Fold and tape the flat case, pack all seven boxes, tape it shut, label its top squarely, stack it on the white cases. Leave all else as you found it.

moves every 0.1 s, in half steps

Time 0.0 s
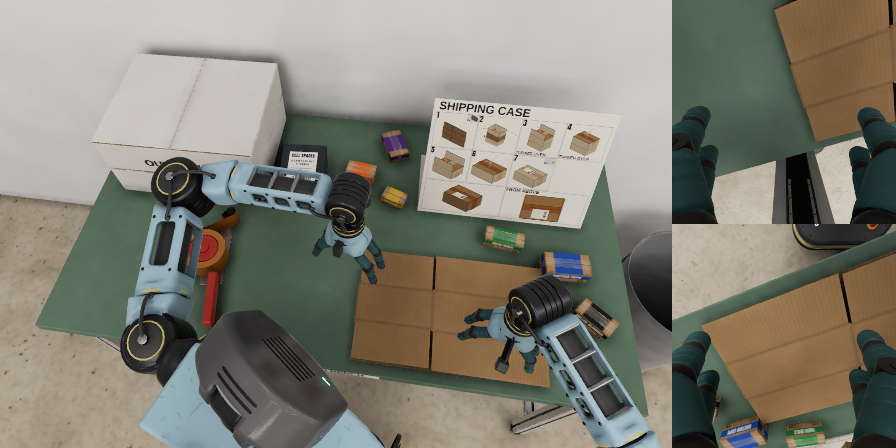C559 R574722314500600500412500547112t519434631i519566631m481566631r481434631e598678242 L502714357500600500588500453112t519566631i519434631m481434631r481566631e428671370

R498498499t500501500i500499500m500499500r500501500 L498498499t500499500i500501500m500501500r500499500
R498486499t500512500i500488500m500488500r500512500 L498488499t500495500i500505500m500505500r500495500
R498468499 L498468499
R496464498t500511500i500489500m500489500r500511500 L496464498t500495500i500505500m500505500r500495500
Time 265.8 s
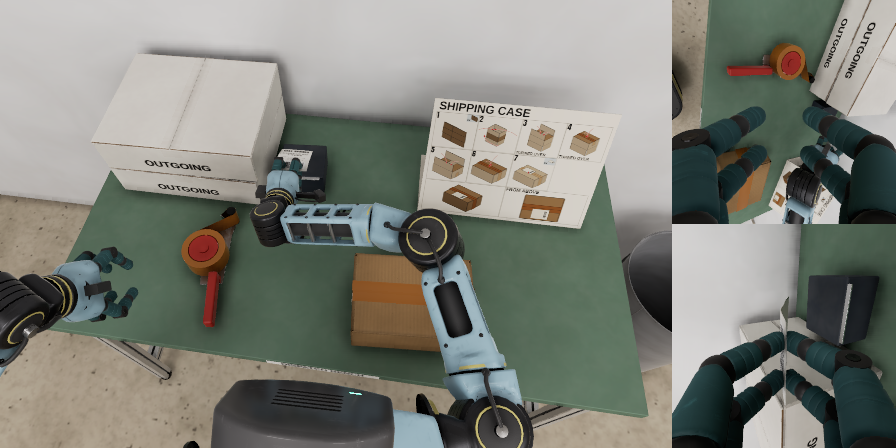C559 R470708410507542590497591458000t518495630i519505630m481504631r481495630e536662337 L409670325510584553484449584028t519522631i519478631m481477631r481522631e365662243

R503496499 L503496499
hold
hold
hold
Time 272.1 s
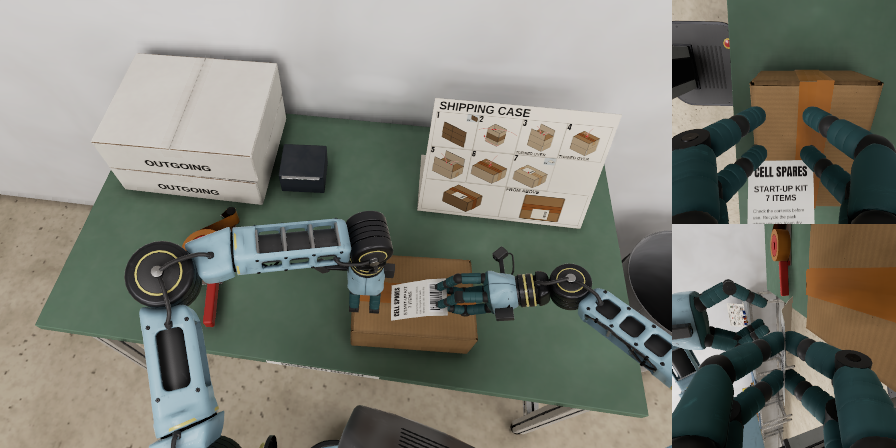C559 R548711334406534506534594497000t518495630i519505630m481504631r481495630e638674266 L510712337500600500507500600028t519522631i519478631m481477631r481522631e436650317

R498556499
R498550499501500494500
R499542497500500487500e495498513
R501536498500502482500
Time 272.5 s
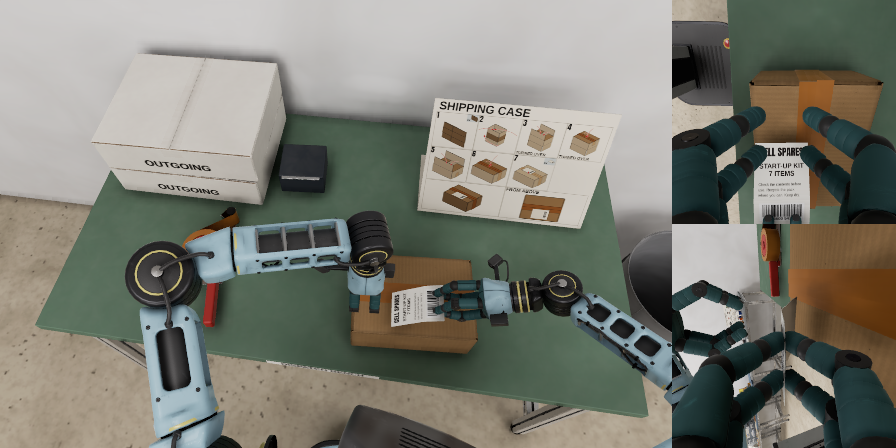C559 R548720334407536506536593497000t518495630i519505630m481504631r481495630e637676268 L510712337500600500507500600028t519522631i519478631m481477631r481522631e436650317

R501532498500502479500 L499500497
R499532497500500479500 L509506496
R499530497498500478500 L524514497
R499526497499500477500 L546528495
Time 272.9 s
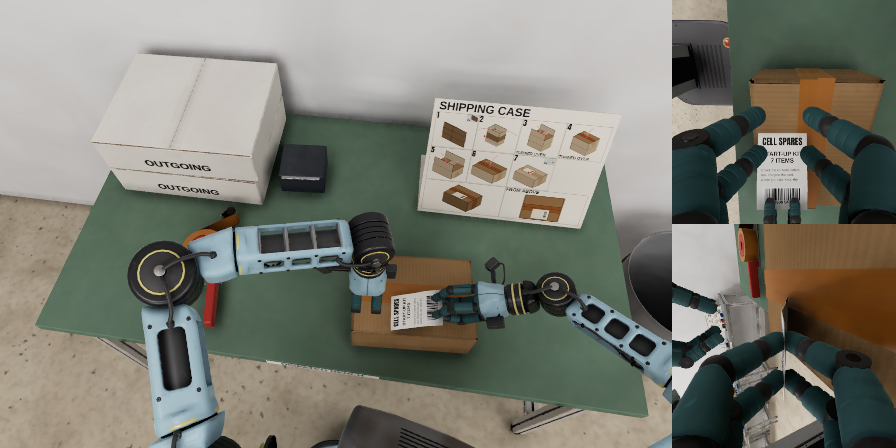C559 R548725334412546506546589497000t518495630i519505630m481504631r481494630e637675270 L512713336500600500507500600028t519522631i519478631m481477631r481522631e438650317

R500522500498500474500 L565542493
R498518499497500471500t501524485r500535472 L579550492
R498516499498500470500 L582552491
R496514498499500468500 L574554492
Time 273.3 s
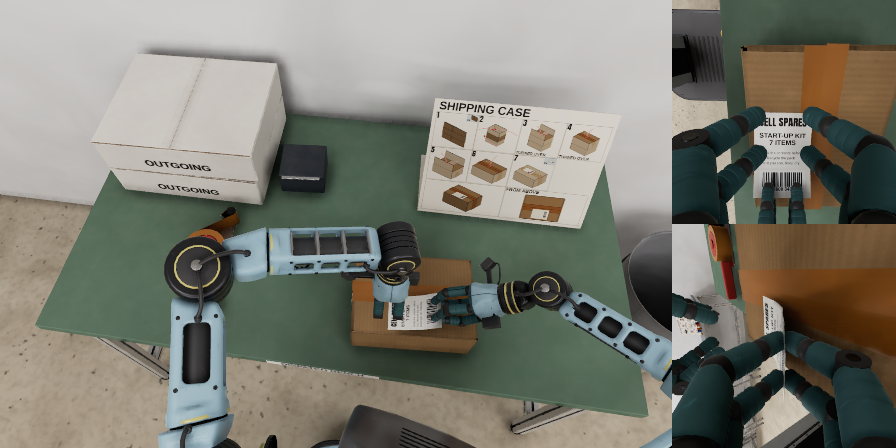C559 R549729334419559505559581495000t519495630i519505630m481504631r481494630e636673272 L523720336499600500507500600028t519522631i519478631m481477631r481522631e449654320

R496514498500500470500 L560554493
R495510497499500477500 L544554494
R495506497499500484500 L530552495
R496502498 L516546495
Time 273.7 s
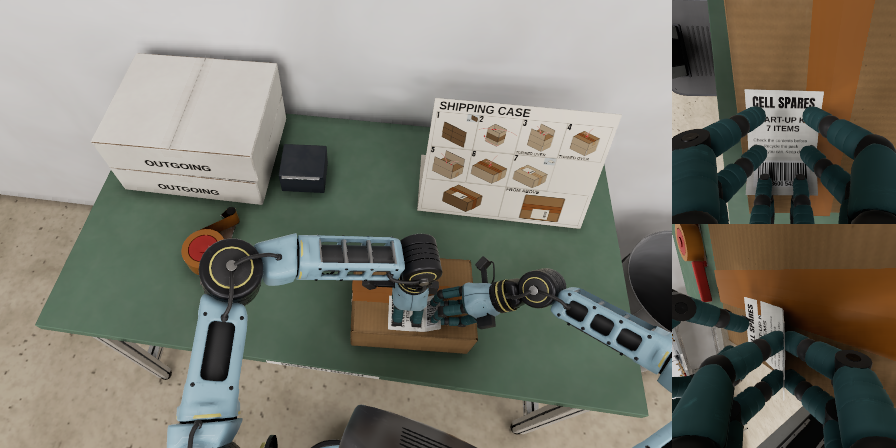C559 R548732334428570505569572495000t519495630i519505630m481504631r481494630e635670275 L532729335499600500507500600028t519522631i519478631m481477631r481522631e458659321

Rt500519489i500472480m500471481r500528481 L506538497
R498496499t500507497i500490495m500489495r500511495 L501528498
R498494499t500499500i500501500m500501500r500499500 L499522497
R498492499t500497500i500503500m500503500r500497500 L498514499
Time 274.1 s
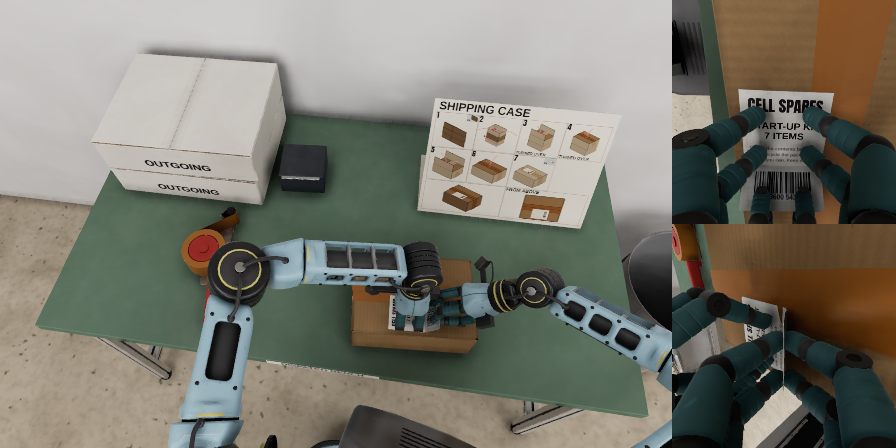C559 R548732334430571505571571495000t519494631i519506630m481506631r481493631e635670275 L533734335500600500507500600028t519522631i519478631m481478631r481522631e460661322

Rt500495500i500505500m500505500r500495500 L496514498
R501494498t500486500i500513500m500514499r500487499
Rt500488500i500514499m500515499r500488500
Rt500492500i500513499m500510499r500492500 Li500499501
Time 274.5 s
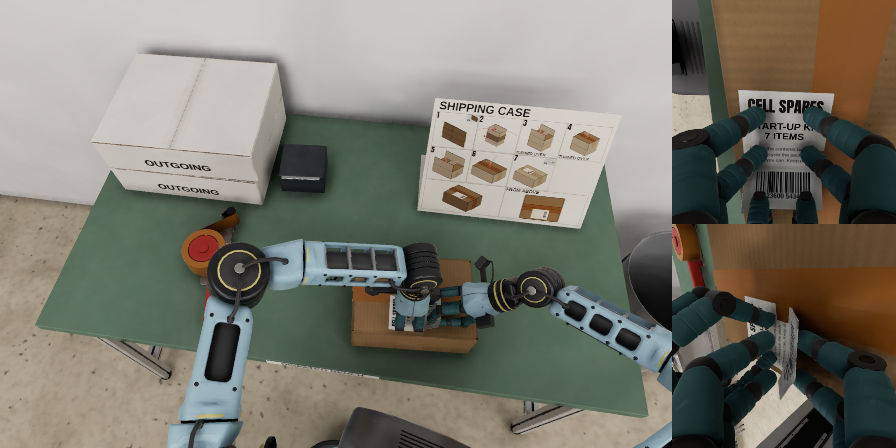C559 R548731333430571505571571495019t519483631i519518631m481517631r481483631e635670275 L533734335500600500507500600028t519522631i519478630m481478631r481522631e460661322

R500498500i500509499m500503500 Lm500499501
hold
Ri500503499
Rm500498500
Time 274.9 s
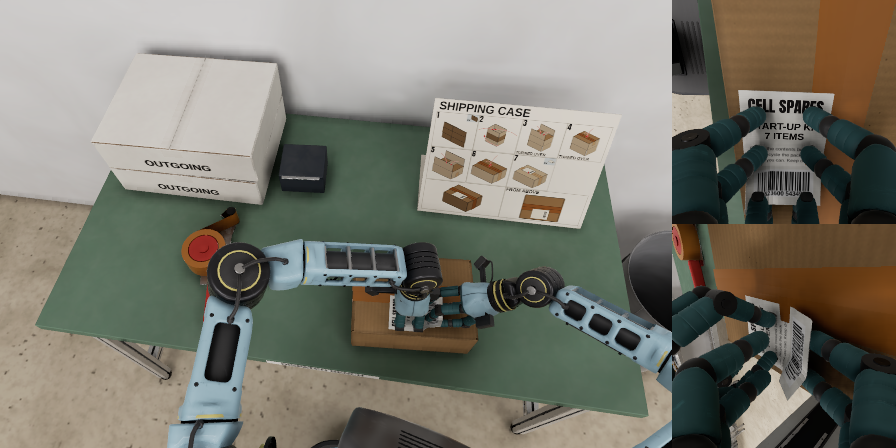C559 R548731333429571505570571495027t519481631i519524631m481521631r481481631e634670275 L533734335500600500507500600028t519522631i519478631m481478631r481522631e460661322

Ri500501500
Ri500499500m500498500 Li500498501
Ri500497501m500498500 Lt499501501r500500501
R507496499i500495501
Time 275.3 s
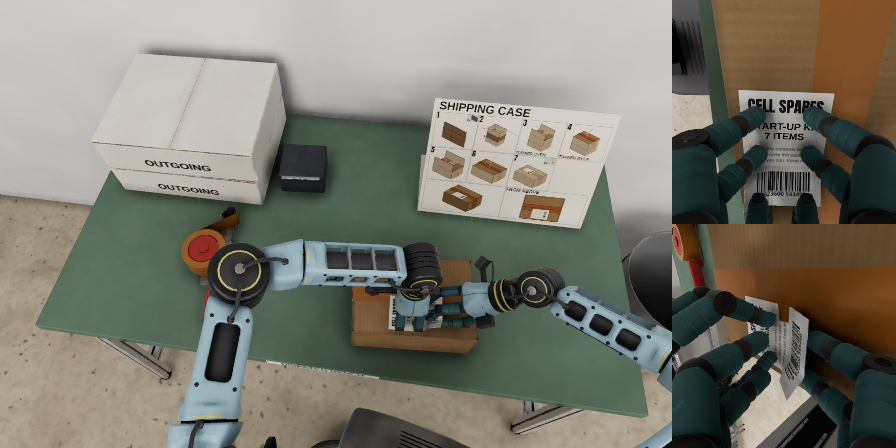C559 R548731333429571505571571495027t519481631i519524630m481519631r481481631e635670275 L533734335500600500507500600028t519522631i519478631m481478631r481522631e460661322

R516494499 Li500498502m500498502
R526492498
R536490496 Lm500498501r500501500
R549484497499500497500m500500498
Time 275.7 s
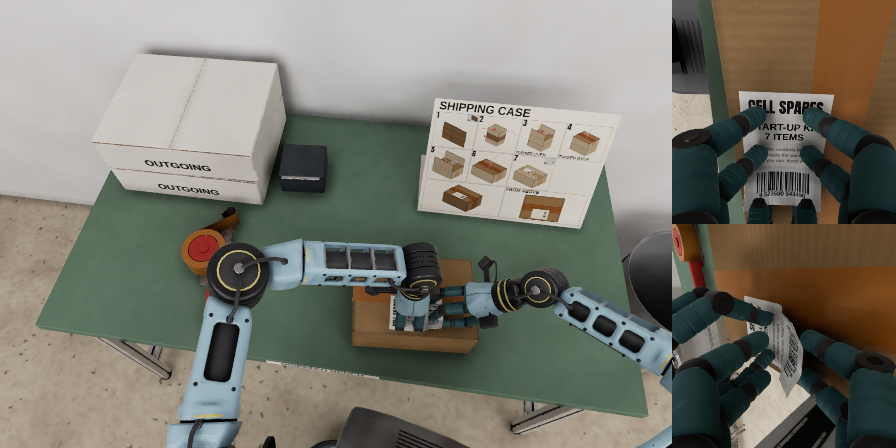C559 R550730333429570505570571495023t519481631i519520631m481519633r481481631e636670273 L533734335501600500507500600028t518522631i519478631m481478631r481522631e460661322

R566474494499500493500 Li500497501
R582464496498500490500 Lt501501500
R590458493499498488500m500499497
R589456495498498487500m500497497 L496506500
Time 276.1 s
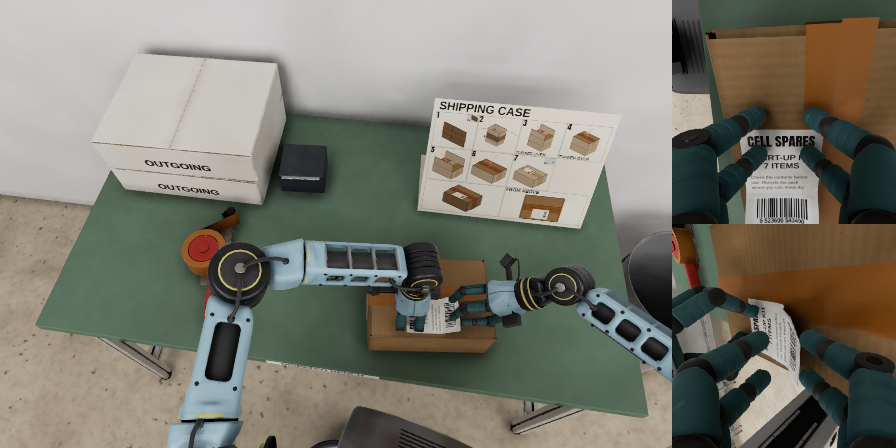C559 R562726333432573506573568494023t519481631i519520631m481520631r481481631e638669266 L533734335500600500507500600029t518523631i519478631m481478631r481522631e460661322

R575460495498498490500m500499499 L498492499
R561464496497498492500m500500501 L502472501i500497501m500497501
R550466495 L505446498
R538472493 L506440497i500500499m500500499
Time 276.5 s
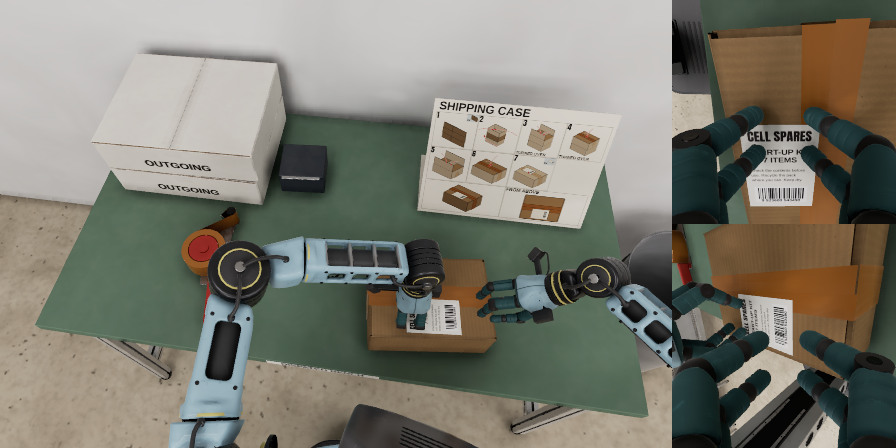C559 R573720332435576504576565494023t519481631i519520631m481519631r481481631e640668260 L534731335500600500507500600031t519523631i519476632m481476632r481523631e460660322

R522480493501500498500 L505458496i500502499m500501499e509476496
hold
Lm500501500
hold
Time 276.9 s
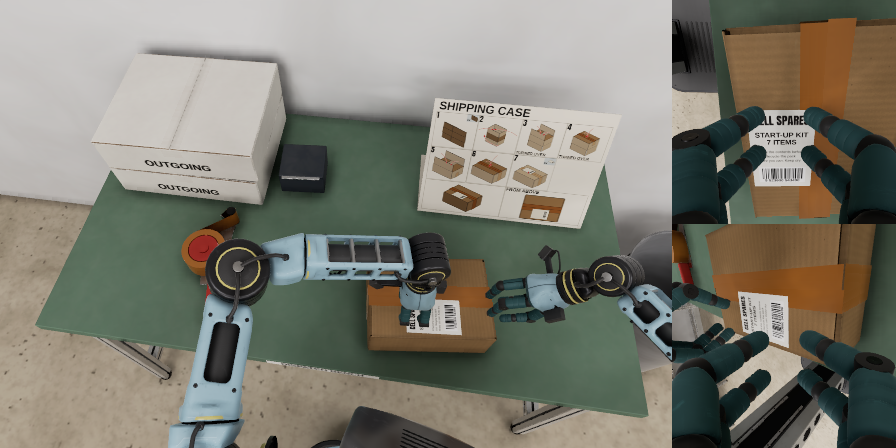C559 R576718332436576505576565495023t519481631i519520631m481519631r481481631e640668258 L535726335500600500507500600030t519523631i519477631m481477631r481523631e460657321

hold
R535502503494504499500t500493500i500506500m500506500r500494500 L540502492500496500500
R567504510489510499500t500482500i500517500m500518500r500482500 L578506489500492500500
R575508517477530497500m500517500e498496499 L599516489500492500500
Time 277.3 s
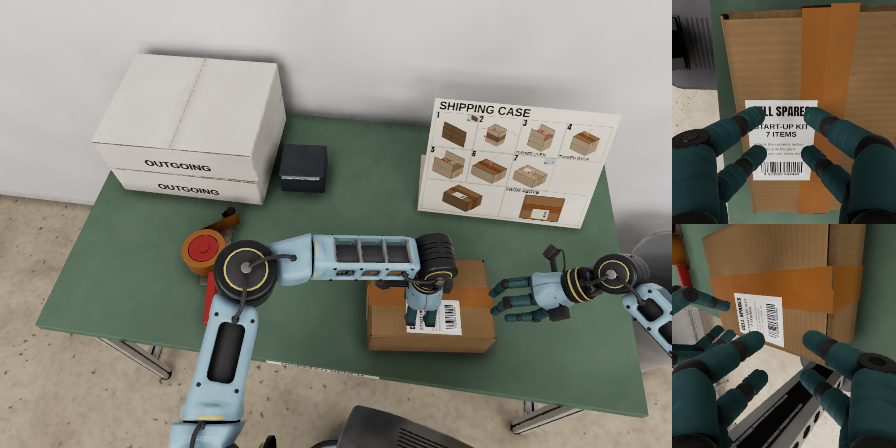C559 R581718332436577504576564491035t519474631i519525631m481525631r481475631e640668258 L539726334500600500505500600029t519523631i519477631m481477631r481523631e466657320

R559512522467550498500t500489500e497496501 L591524489
R539516525461568497500e498494504 L563534492
R527518526458576498500r500498500 L534540495
R525518525457578500500 L513538498
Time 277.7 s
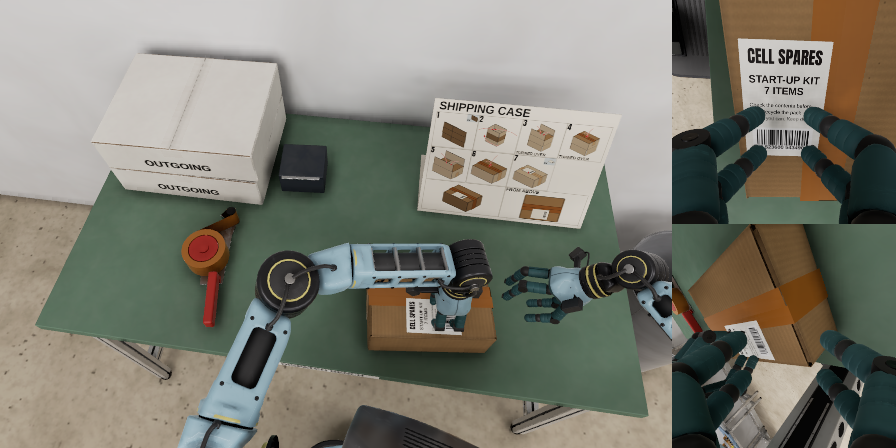C559 R589721337438578509568558455057t519463631i519536631m481536631r481463631e641668258 L552731334499600499503501600029t519523631i519477631m481477631r481523631e478662318

R527520526457578500500 L504530497
R528522524458580503500 L501520498
R525526522460580504500 L499506497
R523530521460580506500 L498488499
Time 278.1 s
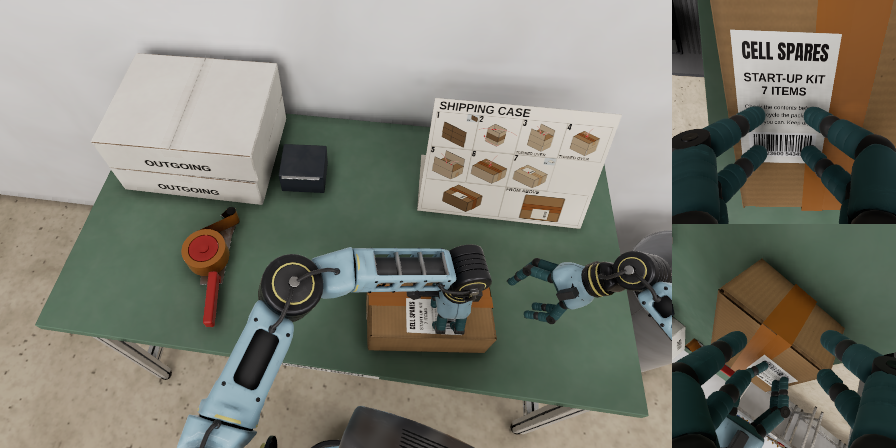C559 R594725341443581516539543419057t519463631i519537631m481537631r481463631e640668258 L553734333500600500503500600029t519523631i519478631m481478631r481523631e479663318

R519532519464578508500 L491468500501500498500t500506500i500493500m500493500r500506500
R514528512471564507500 L457448504504502488500t500515500i500485500m500484500r500515500
R505520503479548505500 L415440507509502478500t500513500m500486500r500513500
L376446512513504466500
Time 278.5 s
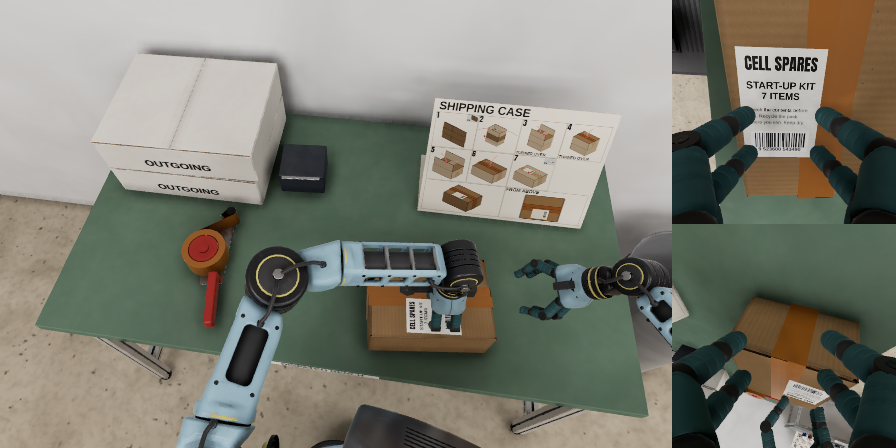C559 R597730344446581522503528404057t519463631i519537631m481537631r481463631e641669258 L548728334505600502503498600051t519535631i519467631m481467631r481533631e470659320

L355458518513506462500
L346474527514506460500
R498500499500502500500 L343486532516506461500
L344496535516506461500
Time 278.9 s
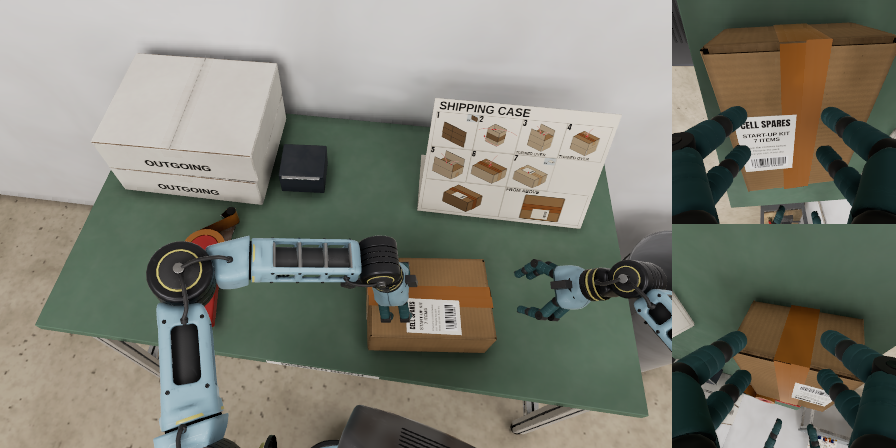C559 R597730344447582523497526403057t519463631i519537631m481537631r481463631e641669257 L525723339527596511505488599058t519537631i519463631m481463631r481536631e436657318

L344506535516506461500
L355530534517504459500
L374554529518504462500
L413550520514502473500
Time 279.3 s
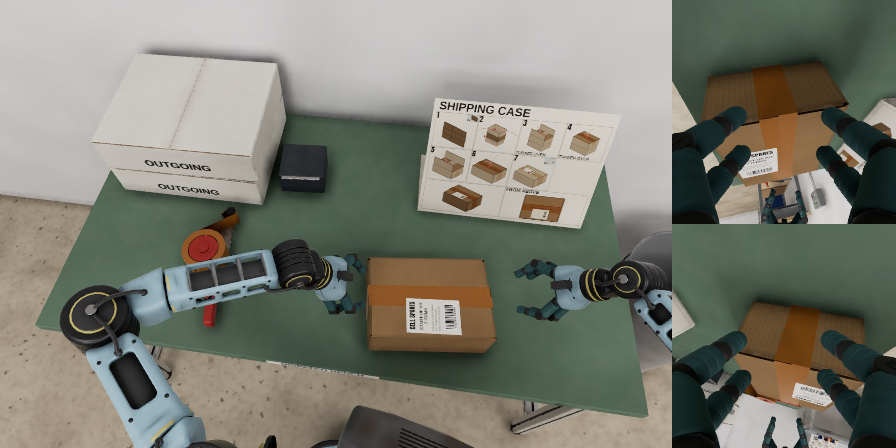C559 R597730344447582524497526403057t519463631i519537631m481537631r481463631e641669257 L502726345548586518504477597058t519537631i519463631m481463631r481537631e407666303

hold
L480512503
hold
hold
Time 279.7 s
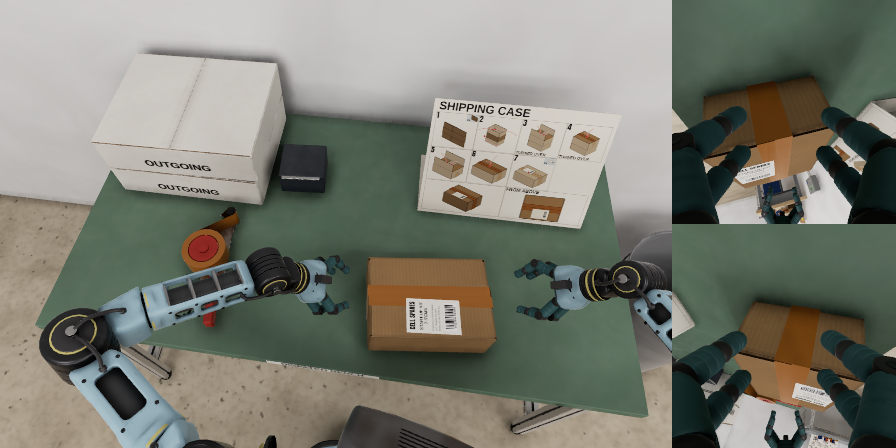C559 R597730344447582524497526403057t519463631i519537631m481537631r481463631e641669257 L496730347553582521503474596058t519537631i519463631m481463631r481537631e402669297

hold
R488532498 L512534495498500499500e514504516
R475566500e496504529 L526568493
R466596500500498500500e492508541 L537596495
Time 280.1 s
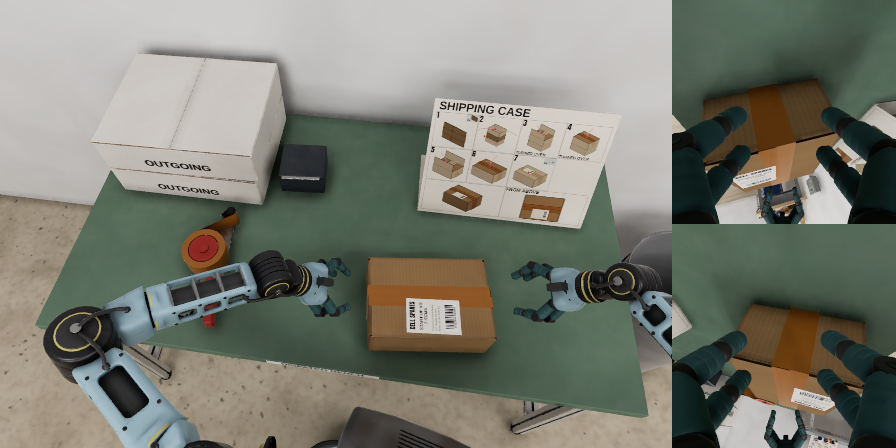C559 R595735344447582523497526403057t519463631i519537631m481537631r481463631e640669259 L498735346554582520503474597058t519537631i519463631m481463631r481537631e404670299

R463600501e487510545 L539602495
R464578499 L537578495
R465546497501500498500 L532546494
R470518498 L527518496
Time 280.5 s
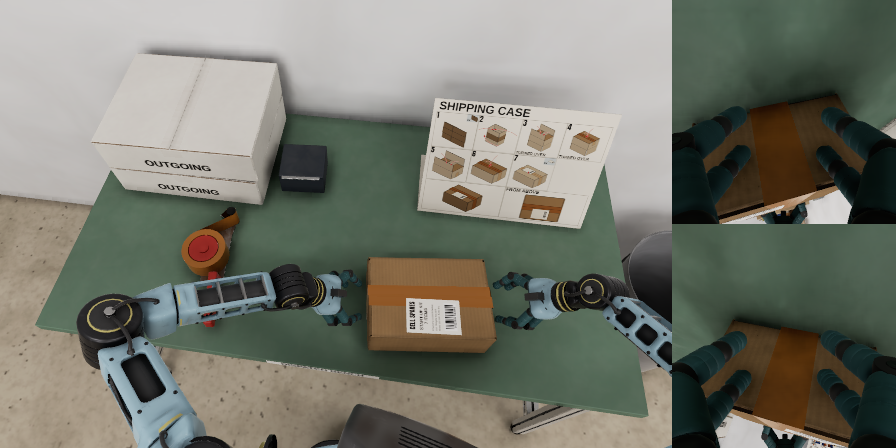C559 R590748344447582523498526403057t519463631i519537631m481537631r481463631e639671265 L504748346554582520503475597058t519537631i519463631m481463631r481537631e410675305

R474504498 L522506496
R476500499 L522502498
R480500499 L519500499
R482500500 L517500498
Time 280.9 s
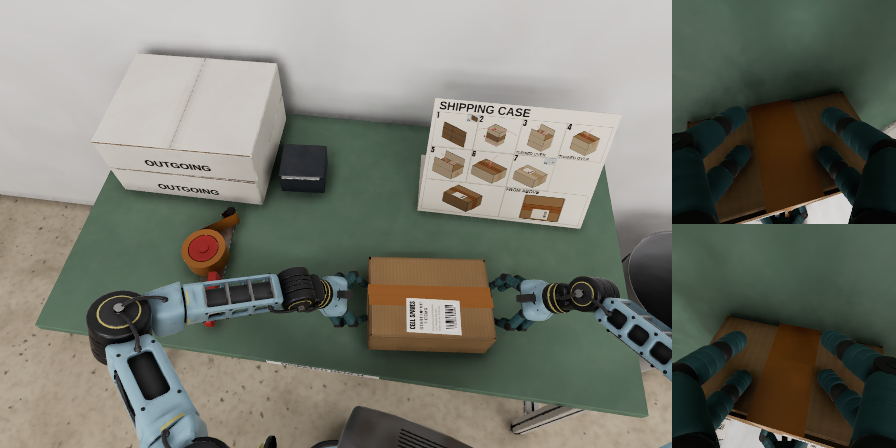C559 R587749344448582523498526403057t519463631i519537631m481537631r481463631e638671266 L506749346553582520502475597058t519537631i519463631m481463631r481537631e412676307

R482498500 L518498496
R482488500 L518488496
R483476498 L518476496
R483454498r500499501 L517452498
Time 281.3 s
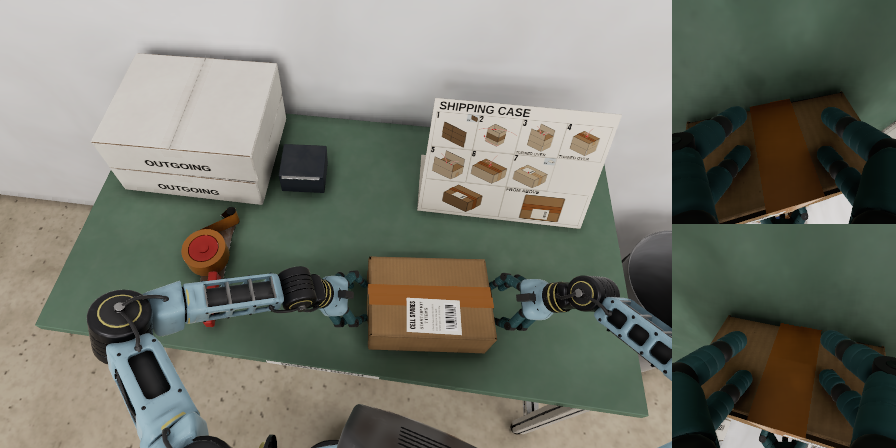C559 R587748345448583523498526403057t519463631i519537631m481539631r481464631e638671266 L507748346553583520502475597058t519537631i519463631m481463631r481537631e412675307

R479434498m500498501 L514432496
R468420506r500498501 L504418502m500501501
R457414513m500497501 L491414509
R445412523r500497501 L479412518m500502501r500501501
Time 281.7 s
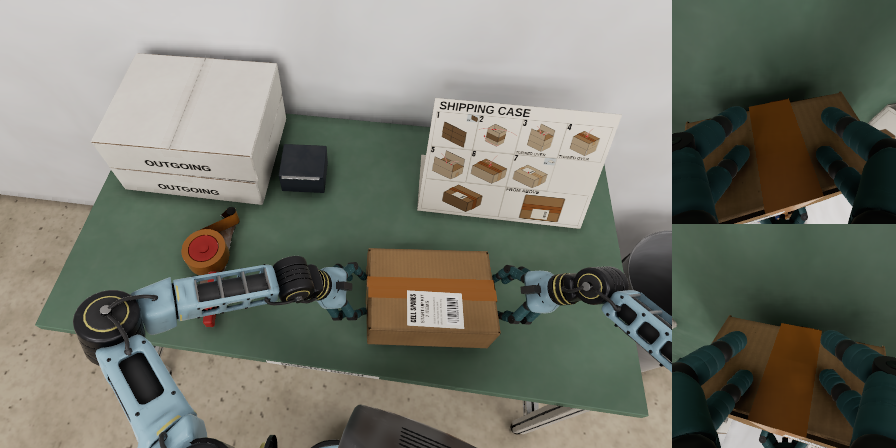C559 R585737345449583523498526403057t519463631i519537631m481539631r481465631e639668264 L505737347552583520502475597058t519537631i519463631m481462631r481536631e409671305

R435412529m500496500e493484526 L469412524e479466480
R424412537r500496501e478468554 L459410530502500496500
R415412541501498503500e471456564 L449410536
R405410547m500496500r500496500e463454573 L440410541
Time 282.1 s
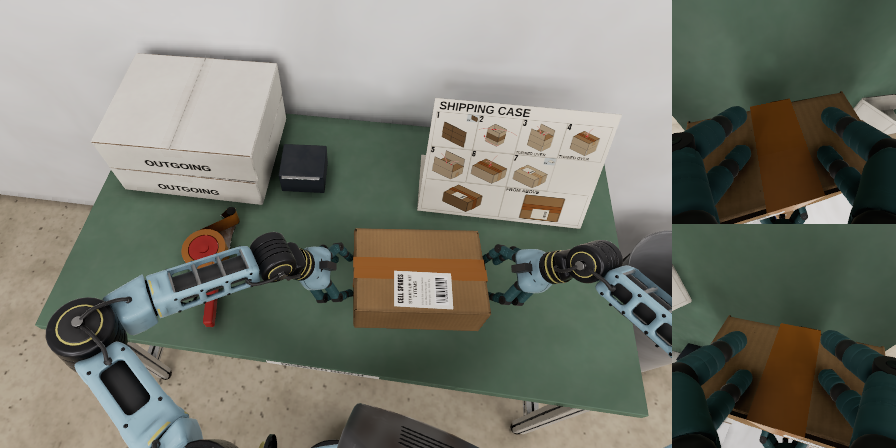C559 R577724351448583523498526403057t519463631i519537631m481538631r481464631e637664269 L497724352552583521501475597058t519537631i519463631m481463631r481537631e404666299

R399410551e453452581 L433410546501500498500
R394410555501498503500e448458581 L429410549
R391410556m500496501e437454584 L426410551502500496500
R389412557501498503500 L424412550r500499500
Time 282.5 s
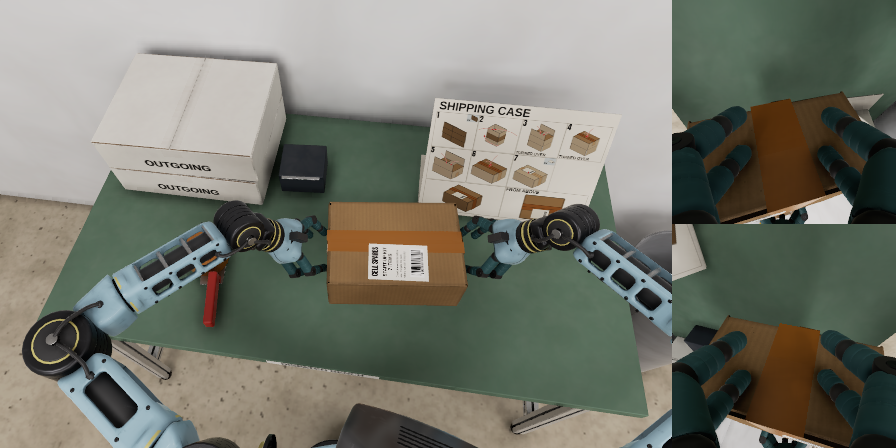C559 R564710360448583522499526403057t519463631i519537631m481537631r481463631e630657281 L483710361552583521501475597058t519537631i519463631m481464631r481538631e400664294

R388414558 L423416552502500496500
R389418557501498503500 L423420552
R389422557 L424422550501500498500
R392428554m500497500 L426428549
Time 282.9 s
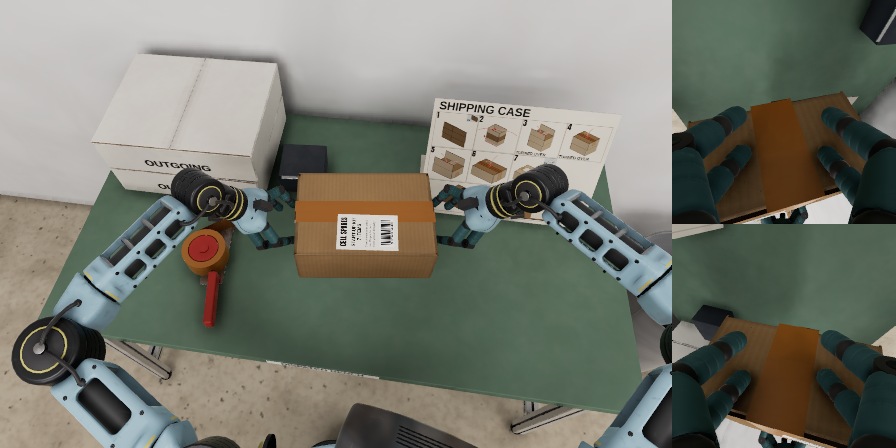C559 R548698370448583521501525403057t519463631i519537631m481537632r481463631e618651293 L468698370552582521500475597058t519537631i519463631m481463631r481538631e399662293

R396434551 L431434545
R407442544503500504500 L441444539m500500499r500498501
R418452536 L454452532503500499500
R431462527 L466462525m500499500
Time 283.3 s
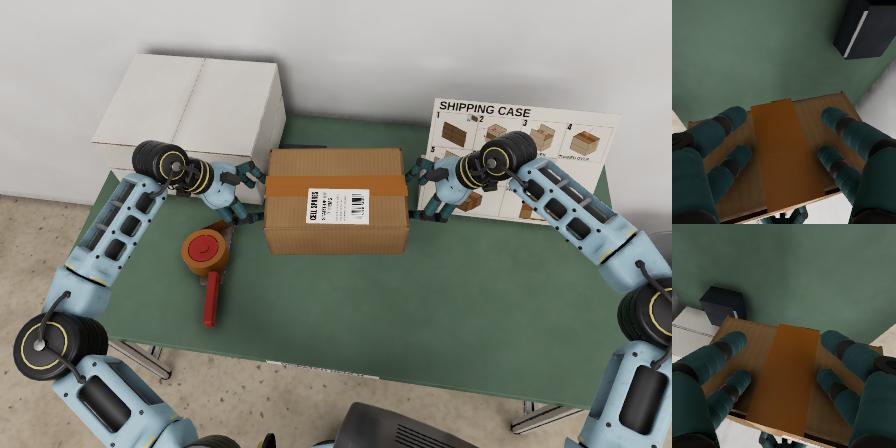C559 R535689378449583521501525403057t519463631i519537631m481537631r481463631e605648301 L455689378552582522499475597058t519537631i519463631m481464631r481538631e401660295

R444470520m500497500 L478470520m500499500r500497500
R458480512 L493478510501502498500
hold
Rr500498501
